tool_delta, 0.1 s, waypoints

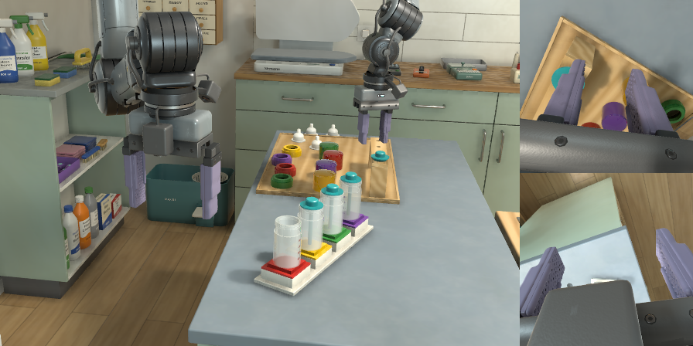R -108 324 764, 0 100 0, -95 0 32, 94. L 277 432 1429, 0 100 0, -98 0 -22, 42. Base. Camera 605, 1 35 94, 100 -2 0

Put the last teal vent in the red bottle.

R501500500501500499500 L467470500500500500500 B500500500
